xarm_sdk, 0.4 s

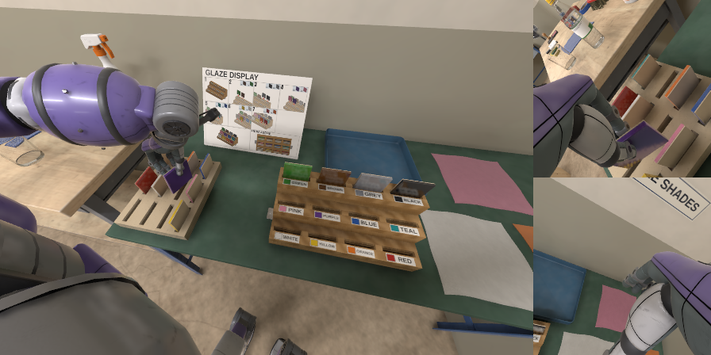R 501 -288 542, 0 0 -100, 100 0 0, 96, tips 15 -12 123, 21 106 124, 4 106 125, -13 107 122. L 298 397 180, -15 -1 -99, -4 -100 1, 3, tips 15 -34 125, 22 -52 126, 4 -52 124, -13 -50 122. Base. Head 28 52. Camera 138 35 543, 54 29 -79, 47 -88 0
right.set_servo_cartesian([501.4, -287.7, 541.8, 179.9, 0.0, 90.0])
right.set_gripper_position(850)
right.move_thumb(14.9, -12.0, 123.1)
right.move_index(21.1, 105.6, 124.2)
right.move_middle(3.9, 106.3, 125.3)
right.move_ring(-12.6, 106.7, 121.6)
left.set_servo_cartesian([297.8, 397.4, 180.2, 179.4, 8.6, -2.3])
left.set_gripper_position(25)
left.move_thumb(15.5, -34.1, 125.1)
left.move_index(22.1, -51.5, 125.9)
left.move_middle(3.8, -52.2, 123.8)
left.move_ring(-12.8, -50.3, 121.7)
base.move(0.0, 0.0, 0.0)
head.move(27.9, 52.0)

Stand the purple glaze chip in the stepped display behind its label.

right.set_servo_cartesian([501.9, -287.7, 541.3, 179.9, -0.1, 90.0])
left.set_servo_cartesian([339.9, 319.4, 194.6, 179.2, 8.5, -18.4])
left.set_gripper_position(0)
left.move_thumb(18.0, -60.5, 115.0)
left.move_index(20.3, -40.2, 121.7)
left.move_middle(4.2, -49.4, 122.3)
left.move_ring(-11.9, -45.7, 119.4)
base.move(0.1, 0.0, 0.0)
head.move(27.8, 52.0)
